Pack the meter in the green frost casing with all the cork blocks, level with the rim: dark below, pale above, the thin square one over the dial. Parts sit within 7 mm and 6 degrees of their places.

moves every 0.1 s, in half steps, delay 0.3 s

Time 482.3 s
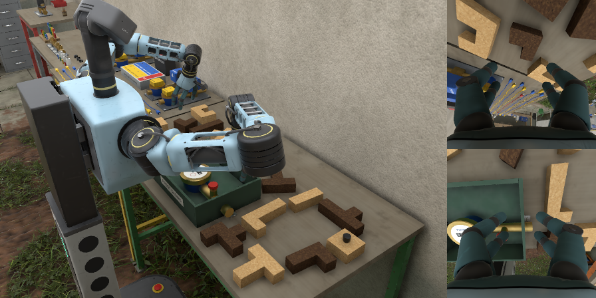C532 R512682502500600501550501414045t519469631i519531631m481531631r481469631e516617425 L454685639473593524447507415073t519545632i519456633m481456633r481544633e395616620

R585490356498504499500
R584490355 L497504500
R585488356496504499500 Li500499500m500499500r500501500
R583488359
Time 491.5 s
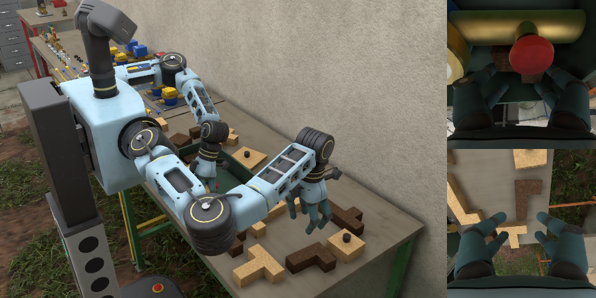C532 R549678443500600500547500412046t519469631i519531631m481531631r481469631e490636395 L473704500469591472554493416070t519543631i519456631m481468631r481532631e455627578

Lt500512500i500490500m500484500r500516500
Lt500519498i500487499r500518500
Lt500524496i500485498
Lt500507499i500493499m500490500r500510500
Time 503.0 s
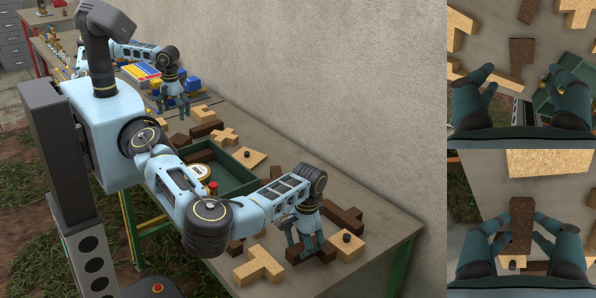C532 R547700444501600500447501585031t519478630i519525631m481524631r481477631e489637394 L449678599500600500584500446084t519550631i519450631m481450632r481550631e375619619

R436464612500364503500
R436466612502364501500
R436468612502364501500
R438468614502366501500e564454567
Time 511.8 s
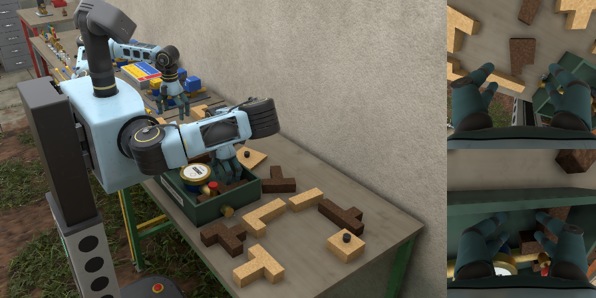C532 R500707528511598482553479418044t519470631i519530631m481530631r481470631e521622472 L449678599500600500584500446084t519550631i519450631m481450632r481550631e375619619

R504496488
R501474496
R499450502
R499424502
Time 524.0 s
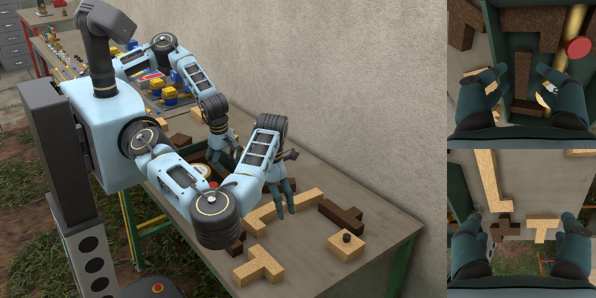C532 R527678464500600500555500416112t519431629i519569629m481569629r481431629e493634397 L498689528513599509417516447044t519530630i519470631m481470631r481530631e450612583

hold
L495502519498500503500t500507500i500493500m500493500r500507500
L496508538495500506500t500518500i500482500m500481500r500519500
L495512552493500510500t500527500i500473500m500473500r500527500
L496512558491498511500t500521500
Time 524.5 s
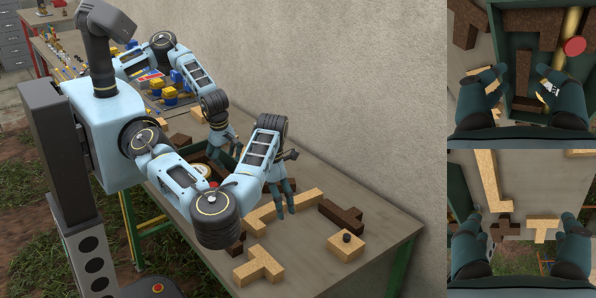C532 R527678464500600500555500416112t519431629i519569629m481569629r481431629e493634397 L498687528513599509417516447044t519530630i519470631m481470631r481530631e449611584

L495512559491498511500t500512500m500486500
L495512559493498512500
L496512555494500511500
L497510550495500509500
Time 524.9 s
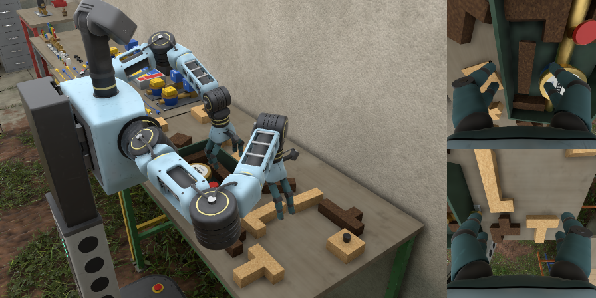C532 R527678464500600500555500416112t519431629i519569629m481569629r481431629e493634397 L498689537508600505416509446094t519556631i519446631m481446631r481554631e446613591

L496508538495500506500
L496506525496500505500
hold
hold
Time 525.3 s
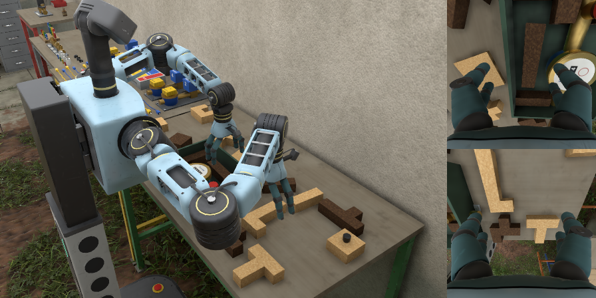C532 R527678464500600500555500416112t519431629i519569629m481569629r481431629e493634396 L498691545502600502416502446099t519558631i519443631m481442631r481557631e443616596

hold
L498534503
L496566505500498500500
L496582505
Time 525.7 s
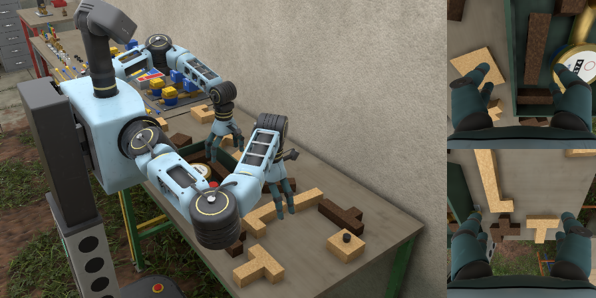C532 R527678464500600500555500416112t519431629i519569629m481569629r481431629e493634396 L497692547500600500416500446099t519558631i519442631m481442631r481557631e442617596

L499572504
L511544509
L522522517
L528506519
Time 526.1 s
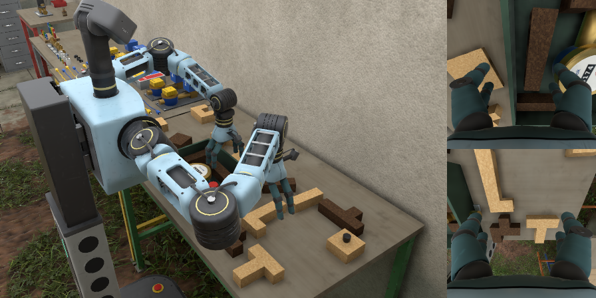C532 R527678464500600500555500416112t519431629i519569629m481569629r481431629e493634396 L497700548499600500416500445099t519558631i519442631m481442631r481557631e443621596

L525500519
L516498512
L505492506
L499464502
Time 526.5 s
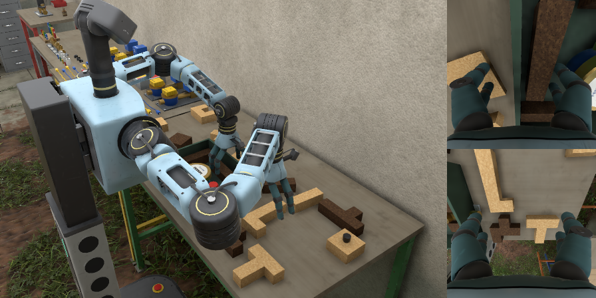C532 R527678464500600500555500416112t519431629i519569629m481569629r481431629e493634396 L501706550499600500417500445099t519558631i519442631m481442631r481557631e445625595

L494430498e489458504
L494406498
L494404498
L496430499
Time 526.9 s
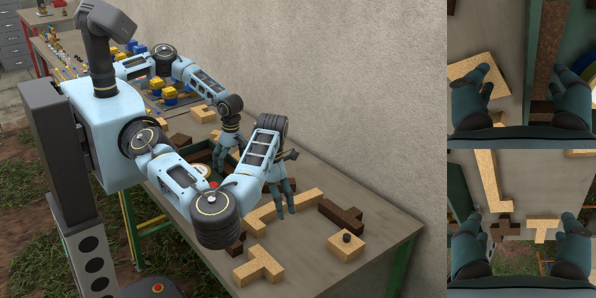C532 R527678464500600500555500416112t519431629i519569629m481569629r481431629e493634396 L503704551500600500417500445099t519558631i519442631m481442631r481557631e445624595

hold
hold
hold
hold
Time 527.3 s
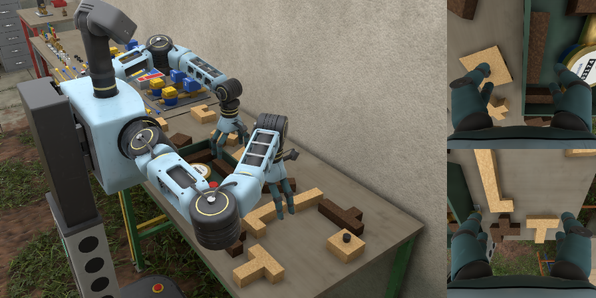C532 R527678464500600500555500416112t519431629i519569629m481569629r481431629e493634396 L502690551500600500417500445099t519558631i519442631m481442631r481557631e443617596

hold
R487504500498528503500 L472494524500472500500t500494500i500505500m500504500r500494500
R476510499494560505500 L444488550500442500500
R463518499488594509500 L413482580500408500500i500505500m500504500
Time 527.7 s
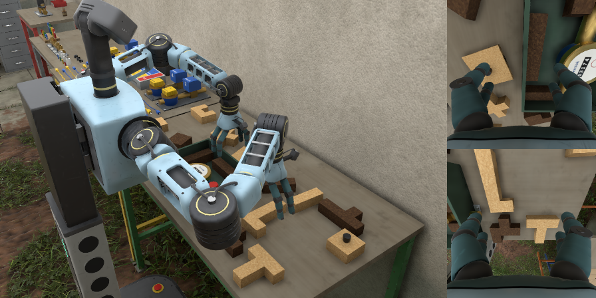C532 R527678464500600500555500416112t519431629i519569629m481569629r481431629e493634396 L502688551500600500417500445099t519558631i519442631m481442631r481557631e442616596

R456520499484614511500 L393478597500388500500t500497500i500504500m500504500r500496500
R453524499480626510500 L381476605500374500500t500498500m500502500e374468575
R454524497478630509500 L377476607500370500500t500492501i500511501m500510501r500488501e359474568
R452524496474630505500 L377476607499368502500t500499500i500501500m500502500r500499500e351484557
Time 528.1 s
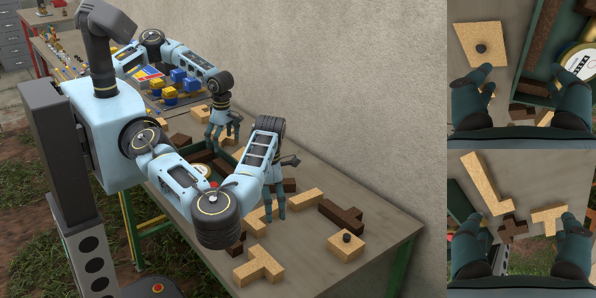C532 R523680464496600497523498403112t519431629i519569629m481569629r481431629e493634397 L493687559500600500440500420089t519552631i519447631m481446631r481552631e436614602

R452526496472630504500 L376476609500368503500r500501500
R452526496468630503500 L376476609500368503500
R454526497464630500500 L380476607500370503500
R454524497461628498500 L393480594500384503500
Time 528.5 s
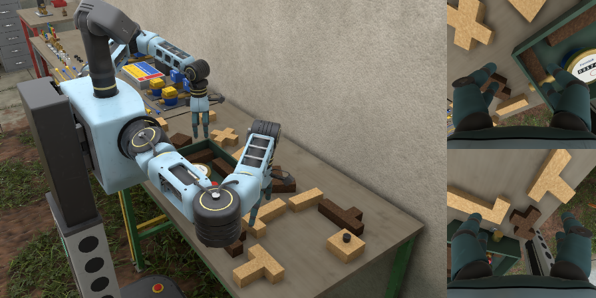C532 R516684463486599491452485414112t519431629i519569629m481569629r481431629e494633397 L474683577501600500509500400079t519548631i519453632m481451632r481546631e413609614

R456524499458626496500 L410484577500404503500
R458526498456626494500 L442490549500438503500
R461526498453626492500
R460526497449624491500 L490498507
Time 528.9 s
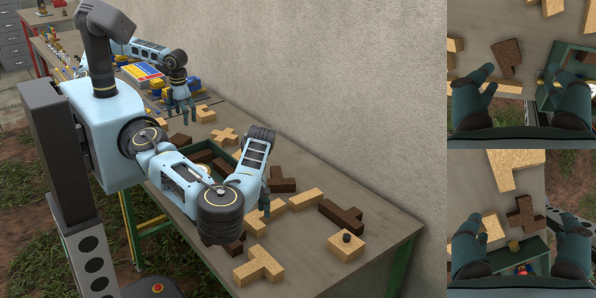C532 R507689462476596484405473483112t519431629i519569629m481569629r481431629e496633399 L453679596501600499576499435084t519550631i519450631m481450631r481550631e380616619

R457526497447618490500
R458522496455600490500
R462516496465578490500
R471510495475552493500
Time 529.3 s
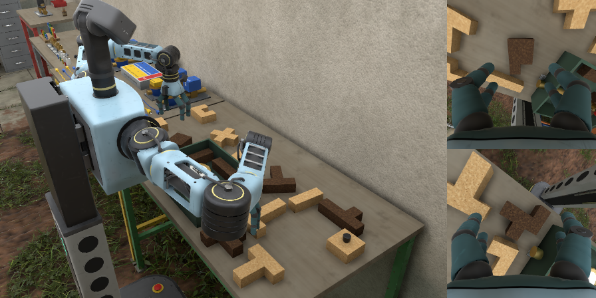C532 R500694462467592478418484555112t519431629i519569629m481569629r481431629e499632401 L450678599500600499584500446084t519550631i519450631m481450631r481550631e376618619

R482504497485530496500
R491502498
hold
R498500499500502500500
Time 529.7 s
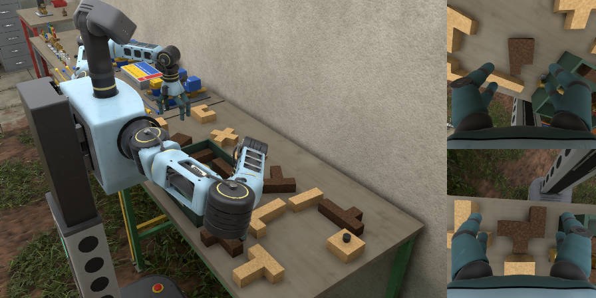C532 R495696461462589475443499582112t519431629i519569629m481569629r481431629e500633402 L450678599500600500584500446084t519550631i519450631m481450631r481550631e376618619

hold
hold
R497524498
R497548498501500498500
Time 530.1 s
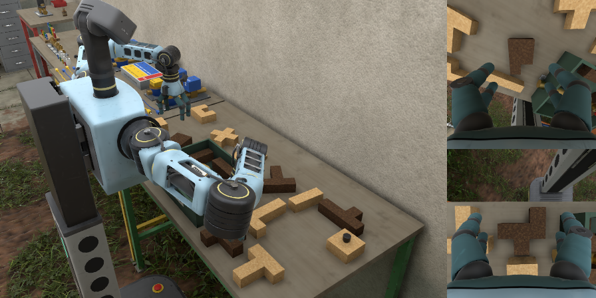C532 R495696461461589475445500584112t519431629i519569629m481569629r481431629e500633402 L450678599500600500584500446084t519550631i519450631m481450631r481550631e376618619

R497560498
R497554498
R498536499
hold
